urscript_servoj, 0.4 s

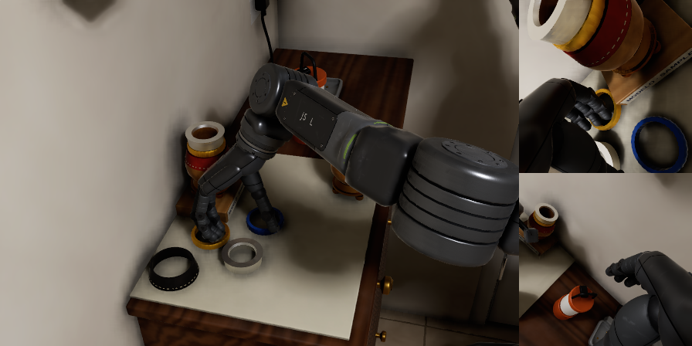R joints 153 42 -91 102 -74 98 -120, 405 -165 306, 0 0 -100, 100 0 0, 96, tips 15 -12 123, 21 106 124, 4 106 125, -13 107 122, -28 104 102. L joints 121 20 -109 84 83 -77 53, 586 95 31, -14 26 -95, -98 9 17, 70, tips 14 7 124, 21 -78 126, 4 -78 125, -12 -78 122, -27 -80 110. Torso joints 202. Camera 466 739 622, 10 -79 -60, -99 -9 -5
servoj([2.6706, 0.7383, -1.5907, 1.7723, -1.2997, 1.7132, -2.0906]) # right
rq_move(0) # right
set_thumb([0.015, -0.012, 0.123]) # right
set_index([0.021, 0.106, 0.124]) # right
set_middle([0.004, 0.106, 0.125]) # right
set_ring([-0.013, 0.107, 0.122]) # right
set_little([-0.028, 0.104, 0.102]) # right
servoj([2.1099, 0.3462, -1.9013, 1.4651, 1.4458, -1.3412, 0.9306]) # left
rq_move(70) # left
set_thumb([0.014, 0.007, 0.124]) # left
set_index([0.021, -0.078, 0.126]) # left
set_middle([0.004, -0.078, 0.125]) # left
set_ring([-0.012, -0.078, 0.122]) # left
set_little([-0.027, -0.080, 0.110]) # left
set_torso([0.202])

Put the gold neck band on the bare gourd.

servoj([2.1016, 0.4013, -1.8414, 1.4311, 1.4264, -1.2439, 0.9024]) # left
set_thumb([0.014, 0.007, 0.125]) # left
set_index([0.021, -0.078, 0.125]) # left
set_middle([0.004, -0.077, 0.125]) # left
set_ring([-0.012, -0.079, 0.122]) # left
